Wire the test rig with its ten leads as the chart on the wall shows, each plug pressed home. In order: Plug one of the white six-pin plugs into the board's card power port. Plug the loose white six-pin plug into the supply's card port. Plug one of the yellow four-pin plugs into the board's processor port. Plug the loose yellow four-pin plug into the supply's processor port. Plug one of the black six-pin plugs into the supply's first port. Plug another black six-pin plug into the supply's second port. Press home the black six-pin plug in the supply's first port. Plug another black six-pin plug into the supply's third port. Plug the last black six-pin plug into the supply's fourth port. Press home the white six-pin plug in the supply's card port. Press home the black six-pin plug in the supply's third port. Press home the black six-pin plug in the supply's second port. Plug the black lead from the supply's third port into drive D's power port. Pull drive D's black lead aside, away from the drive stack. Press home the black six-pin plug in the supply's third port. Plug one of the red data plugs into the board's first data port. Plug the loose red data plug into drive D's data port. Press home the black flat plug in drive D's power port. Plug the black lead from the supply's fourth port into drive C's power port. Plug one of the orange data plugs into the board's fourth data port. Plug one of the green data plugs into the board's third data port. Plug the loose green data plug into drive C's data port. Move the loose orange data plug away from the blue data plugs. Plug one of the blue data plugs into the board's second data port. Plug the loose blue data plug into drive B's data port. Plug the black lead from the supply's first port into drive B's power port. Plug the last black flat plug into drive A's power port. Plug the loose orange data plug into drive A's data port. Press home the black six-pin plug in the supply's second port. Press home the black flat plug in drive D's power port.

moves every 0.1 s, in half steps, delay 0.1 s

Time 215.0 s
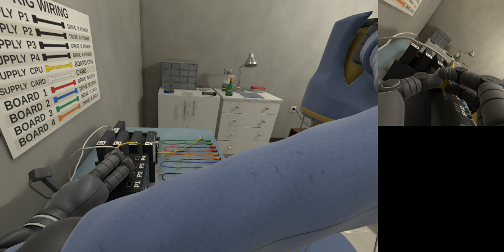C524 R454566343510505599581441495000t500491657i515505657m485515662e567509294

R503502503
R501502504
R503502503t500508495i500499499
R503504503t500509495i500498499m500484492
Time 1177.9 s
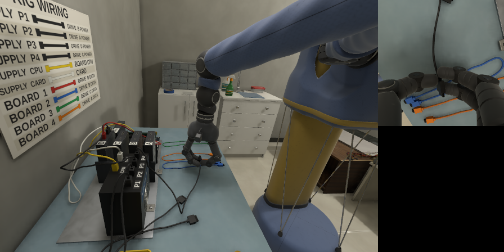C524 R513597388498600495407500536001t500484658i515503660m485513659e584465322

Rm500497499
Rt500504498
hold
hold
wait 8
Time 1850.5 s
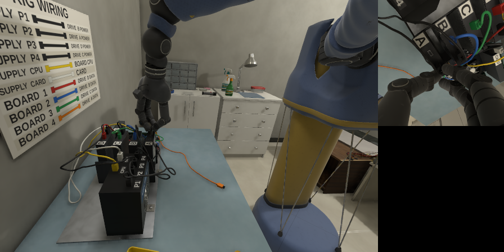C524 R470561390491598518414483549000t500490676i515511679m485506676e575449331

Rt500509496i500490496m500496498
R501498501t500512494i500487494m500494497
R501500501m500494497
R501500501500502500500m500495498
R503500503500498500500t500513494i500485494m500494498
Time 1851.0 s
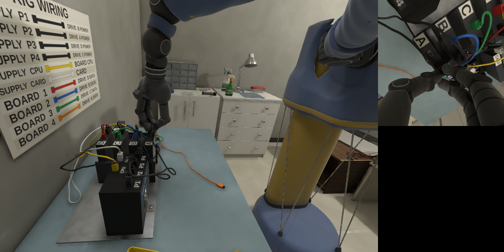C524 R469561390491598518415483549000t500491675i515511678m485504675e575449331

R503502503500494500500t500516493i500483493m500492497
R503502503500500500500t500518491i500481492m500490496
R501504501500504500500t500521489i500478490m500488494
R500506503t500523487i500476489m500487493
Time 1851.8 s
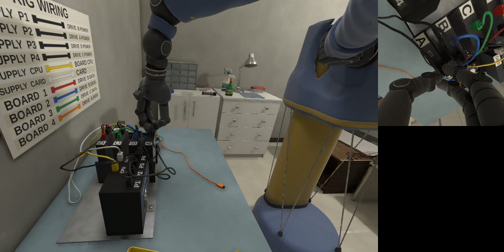C524 R469562390491598518414483548000t500493674i515511678m485501675e575450331

hold
R503504503500502500500
hold
R503506503500498500500
R503506503500496500500
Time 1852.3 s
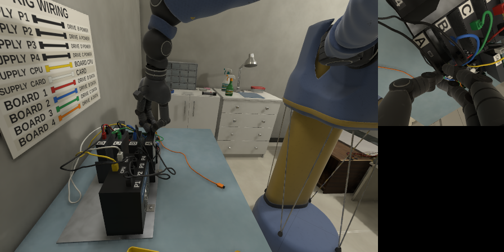C524 R469562390490598518415483549000t500493674i515511678m485501675e575450331

R503508503
hold
R503508503500502497500
hold
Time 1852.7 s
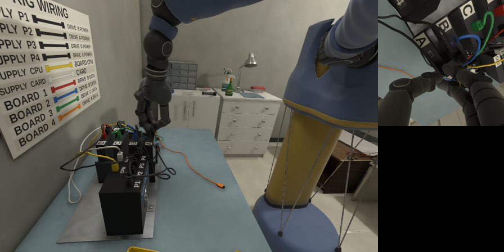C524 R470562390490598518414482548000t500493674i515511678m485501675e575451331

hold
R503506503500500500500i500474488m500486493
R503504503t500516491i500482491m500493496
R503502503t500500499i500496497m500506501
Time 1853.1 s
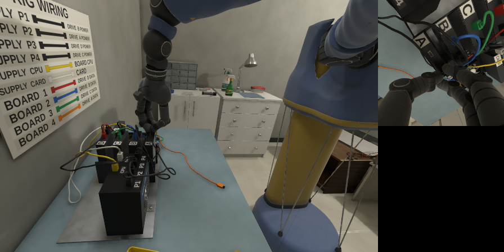C524 R470562390490598518414483549000t500493674i515511678m485501675e575451331

R503498503t500488502i500506499m500516503
R501492504t500486503i500507500m500515503
R501482504t500486503i500508501
R503472506t500495501i500504501
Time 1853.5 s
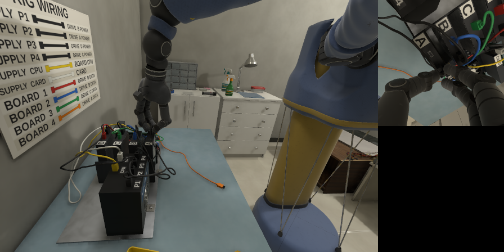C524 R469562390491598518414483549008t500484676i515515677m485514677e575450331

R506464509i500501500e496480510
R505458514t500502500
R505454517
R508448517
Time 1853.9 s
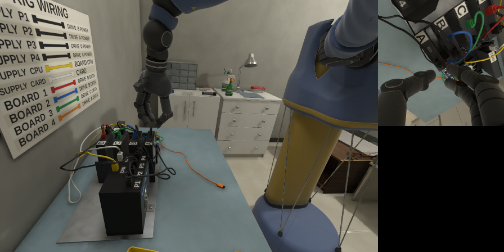C524 R470555391491598518414483549017t500479677i515519678m485518678e576446332

R508444517
R508462511
hold
hold
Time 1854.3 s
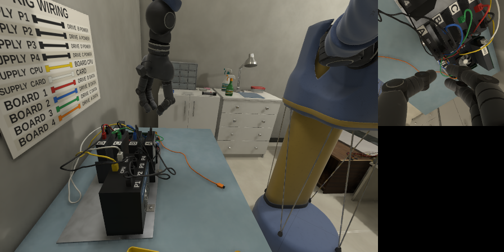C524 R471546394490598518414483549016t500480677i515519678m485518678e578441333

R500498503
R506496503500502500500
R525494500497514500500
R544492496496528499500
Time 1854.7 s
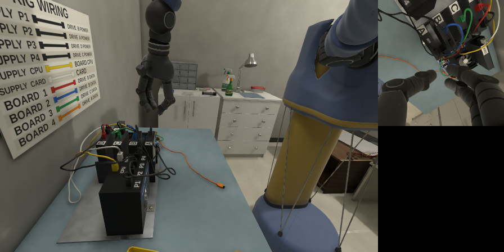C524 R471546394491598518415483549016t500480677i515519678m485518678e578441333

R555490494496534499500
R554490492494536500500
R552492494494536500500
R554492495493534498500e516468504
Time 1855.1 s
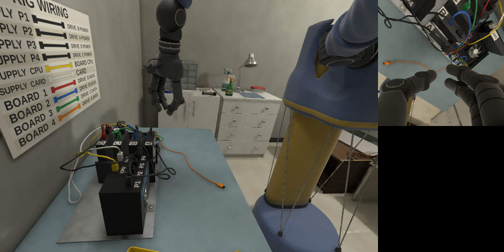C524 R482544392495599516428485568016t500480677i515519678m485518678e583436331

R554492495493534498500e517466506
R551490495496532499500
R533492496499520499500
R513496499500508500500
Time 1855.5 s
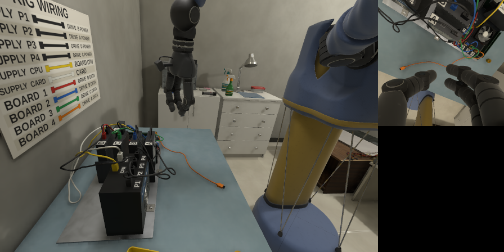C524 R493543391499599512448489585016t500480677i515519678m485518678e589428331

hold
hold
Rt500499500m500501500
Rt500490504i500510504m500511504
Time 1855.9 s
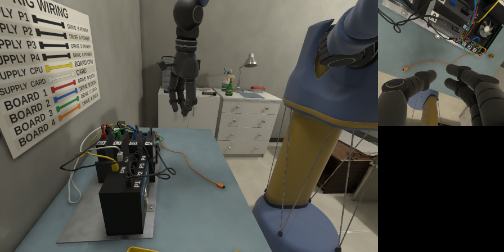C524 R494543390499599513451488587016t500480677i515519678m485518678e590428331

Rt500466507i500533507m500534507
Rt500446504i500553504m500553504
Rt500442496i500553497m500553497
Rt500463493i500540493m500539493
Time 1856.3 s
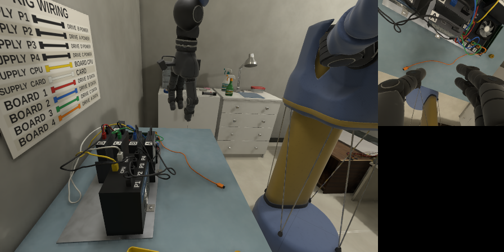C524 R494543390499599513451489586080t500447684i515550685m485550685e590428331

Rt500480493i500522494m500522494
Rt500492497
hold
R506500500499502499500t500504500i500497500m500496500
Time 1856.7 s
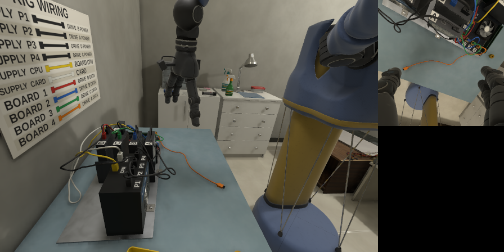C524 R494543390499599513451489586152t500408677i515589679m485589678e590428331

R523520492497516500500t500513500i500488500m500488500
R538540482496530501500t500512500m500489500
R546548475494534503500t500510499i500490499m500490499
R548548475494536503500t500507499i500490499m500490499
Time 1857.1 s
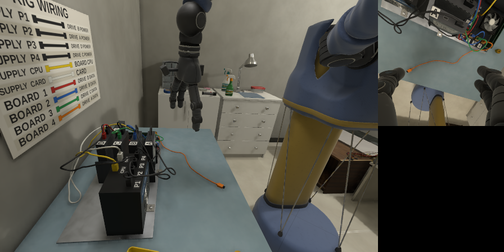C524 R498548388500599511461490592138t500419677i515579679m485579679e591428330

R548550475494536503500t500506500i500489500m500489500
R548550475494536503500t500506500i500488500m500488500
R548550475496536504500t500507500i500488500m500488500e517506489
R548550475496536504500t500508500i500488500m500488500e517512486
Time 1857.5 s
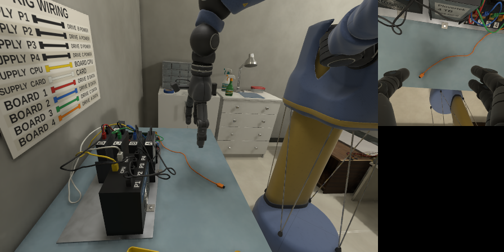C524 R508560382501600507488493599117t500427677i515566678m485566678e596430327

R548552475496536504500t500508500i500488500m500488500e517518483
R547556477496536504500t500508500i500488500m500488500
R547560479496534504500t500509500i500488495m500488495
R543566484497532506500t500510500i500488489m500488489
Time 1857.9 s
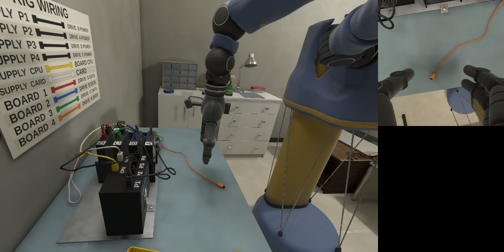C524 R518572376499600504515496599092t500437677i515551678m485551678e601432324

R537568486497528506500t500510500i500487483m500487483
R533568491497526503500t500510499i500489487m500489487
R530568493497524503500t500512491i500490493m500490493e492544489
R525564497499520504500t500512486i500490498m500490498e494542489
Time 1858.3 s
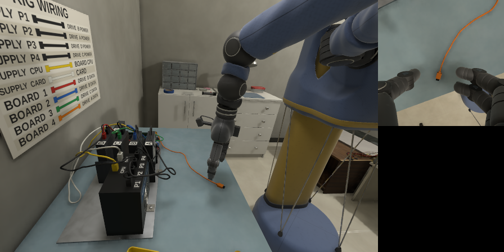C524 R526587373497600503537499593062t500449676i515534662m485534662e604440320

R517536497500512503500t500512485i500495500m500495500
R507508499t500511490i500496500m500496500
Rt500508495
Rt500506499
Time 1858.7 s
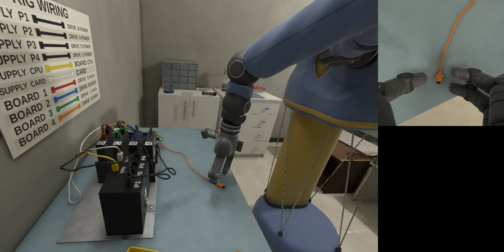C524 R529597372495600503546500589037t500466660i515526660m485526660e604445318

Rt500505500
R501498501t500499500i500499500m500499500
R504510501t500502500
R507532499t500506498i500496498m500496498
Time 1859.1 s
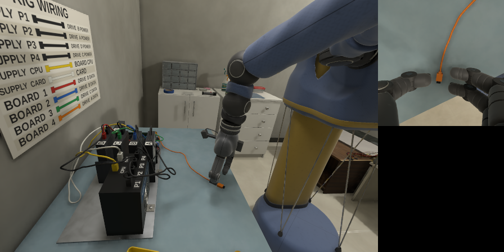C524 R529597372495600503546500589030t500472658i515524660m485524660e604445318

R507540499497498500500t500502500i500499500m500499500
R504530499t500505498i500495499m500495499
R503518503t500500501i500501501m500501501
R503512503
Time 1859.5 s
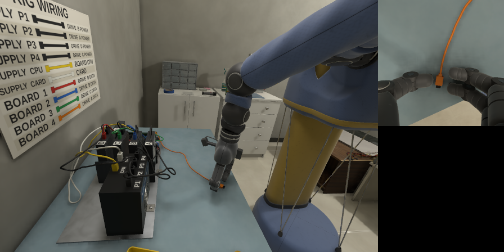C524 R530604371496600502545500589024t500475658i515522659m485521659e602450317

R503508503
hold
hold
R501496501
R501492501m500502501
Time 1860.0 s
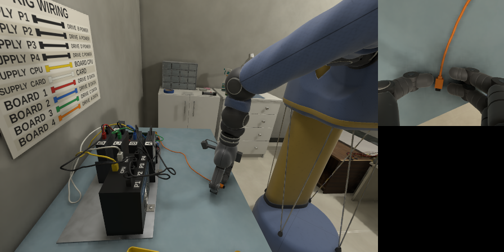C524 R530606371496600502545500589024t500476658i515523660m485522659e601452317

hold
R501496501m500501500
R501500501
R501502501m500499500
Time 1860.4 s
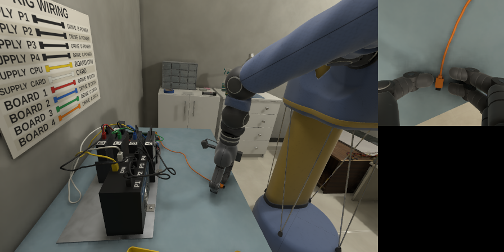C524 R530606371495600502545501589025t500475658i515523660m485524660e602452317

hold
R501500501
hold
Rm500500501
hold
hold
R501500501
hold
Rm500501502
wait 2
Rt500505500i500495500m500496501
hold
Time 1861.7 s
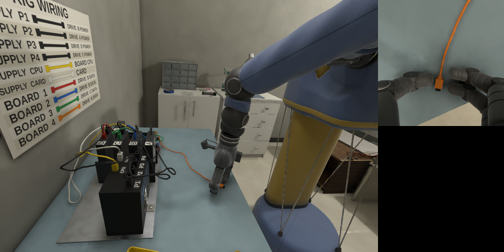C524 R530606371496600502545500589025t500475658i515523660m485523659e601452317

Ri500495500m500496501
Rt500503500i500495500m500496501
Rt500503500i500495500m500496501
Rt500503500i500495500m500496501
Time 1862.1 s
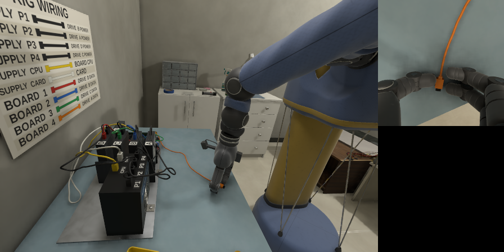C524 R530606371496600502545500589015t500480659i515517660m485518659e601452317

Rt500504500i500495500m500496501
Rt500504500i500495500m500496501
Rt500499500i500495500m500501501
Ri500495500
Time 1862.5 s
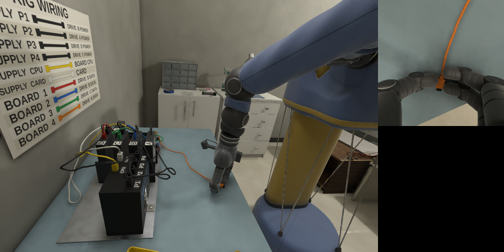C524 R530606371496600502545500589007t500484659i515512660m485515660e601452317

Ri500494499m500501500
Rt500499500i500494499
Rt500501500i500499499
Rt500504499i500498498m500498500
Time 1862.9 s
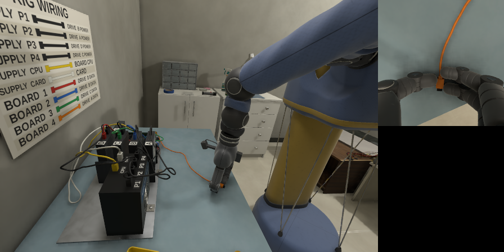C524 R530606371496600502545500589007t500482659i515507661m485515659e601452317

Rt500507497i500496497m500496499
Rt500508496i500494496m500495498
R501500501i500494497m500495498
Rt500506497
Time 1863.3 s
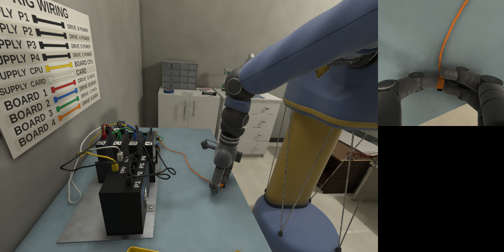C524 R530607371496600502545500589004t500484658i515507660m485515659e601452317

hold
hold
R501494501
R501486501
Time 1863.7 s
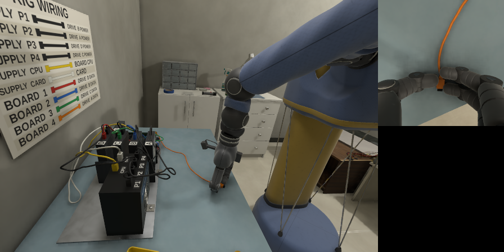C524 R530607371496600502545500589004t500484658i515507660m485515659e601452317

R499476504
R494470506m500494498
R494478506
R499490504t500507497
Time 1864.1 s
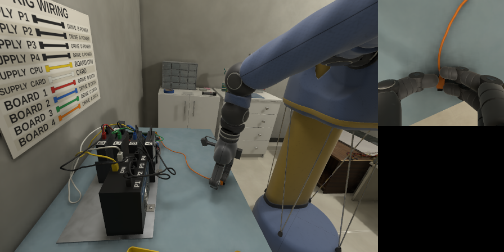C524 R530603371495600502545501589004t500484658i515507660m485515660e602450317

hold
Ri500494497
R506496506
R525492529500494500500e496500501
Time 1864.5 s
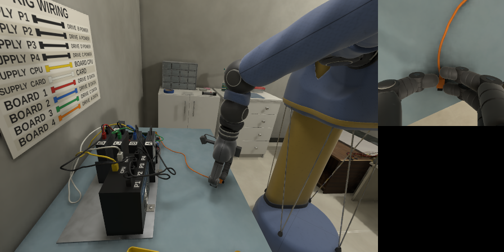C524 R529602372495600502545501589004t500484658i515507660m485515660e602449317

R546490553501486501500e499502501
R552490564501484501500
R552490567500484500500
R550492566500484500500
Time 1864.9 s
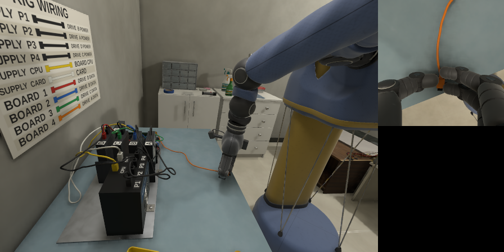C524 R538600382495600502537500593004t500484658i515507661m485515660e602449317

R546496564501484501500
R543498564501484501500
R543500564501486501500
R543500564501486501500
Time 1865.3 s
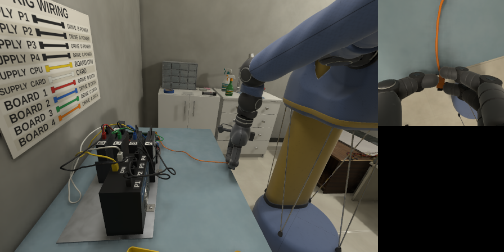C524 R548600396493600501525500597004t500484658i515507661m485515660e599451318

R542502563501486501500e459516515
R538508556500486503500
R531518546501488504500
R519528529501492504500
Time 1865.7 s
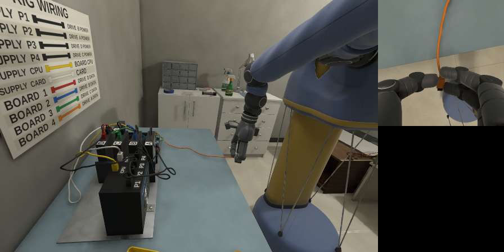C524 R556602408491600501515500599004t500485658i515506661m485515660e590454321

R513536513500496506500
R508538506500496506500
R508536506500496506500
R507520504
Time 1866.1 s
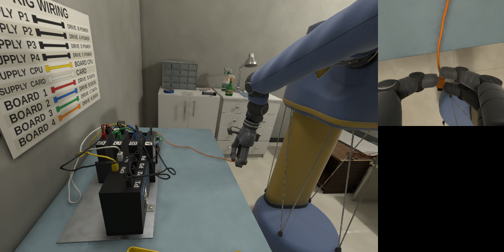C524 R558610411487599501510500599004t500484658i515506661m485515660e587464321

R503506503
hold
hold
hold
Rt500502498i500501498m500498498
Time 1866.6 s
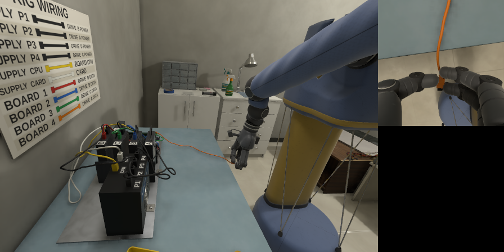C524 R558612411486599501510500599004t500484658i515506660m485515660e587467320

Rt500493501i500512499m500507499
R503496503t500487501i500519500m500512500
Rt500487502i500518501m500512501
hold
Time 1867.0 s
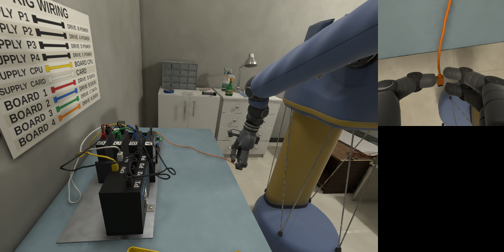C524 R558612411486599501510500599017t500478659i515516660m485520659e587467320

Rt500497500
Rt500499499
Rt500500499
hold
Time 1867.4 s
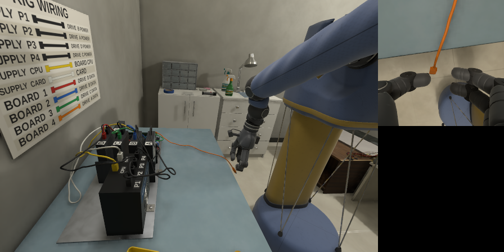C524 R558612411486599501510500599034t500471659i515527660m485527660e587467320

hold
hold
hold
R501498501
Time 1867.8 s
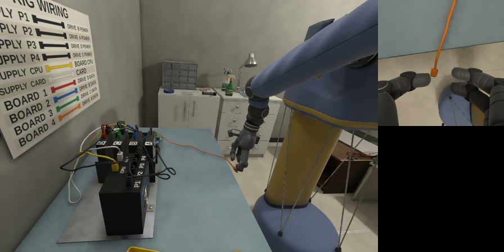C524 R558612411486599501510500599034t500471659i515527660m485527660e587467320

R501496501
R500488503500502497500
R499478501499502493500
R499474501499502493500
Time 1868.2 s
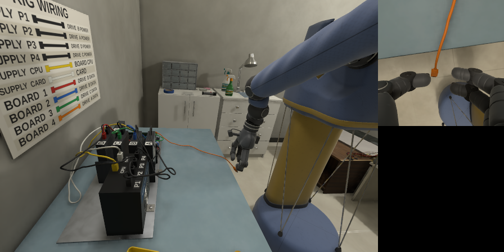C524 R558611411487599501511500599034t500471659i515527660m485527660e587466320

R499474501499504493500
R499474501499504493500
R497476503499502493500
hold
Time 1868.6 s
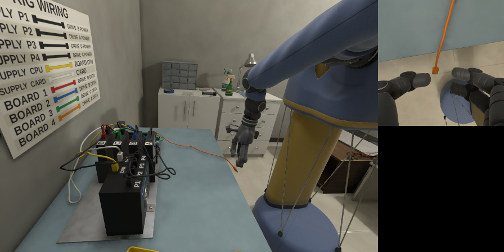C524 R558606411492600501513500599034t500471659i515527660m485527660e585460323

R501494501500500497500
hold
hold
hold
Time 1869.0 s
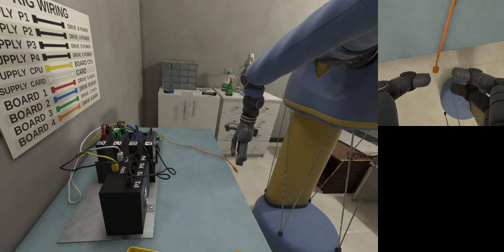C524 R558604411495600500513500599034t500471659i515527660m485527660e584458324

hold
hold
R501498501
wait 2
R503482509486494500500
R504466513473486498500
R505460517468482495500
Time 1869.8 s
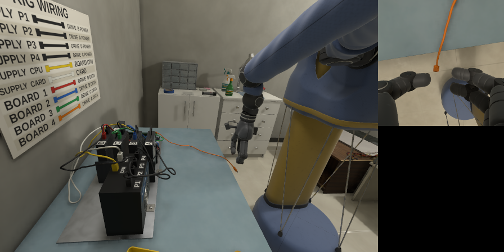C524 R558602412495600494510506599034t500471659i515527660m485527660e579456327

R505464514468482495500
R506476509477490497500
hold
hold
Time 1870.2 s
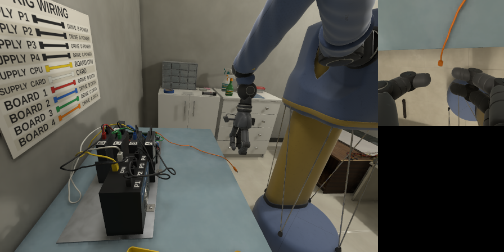C524 R559597413499597476501524597034t500471659i515527660m485527660e556448347

hold
hold
hold
R501496504
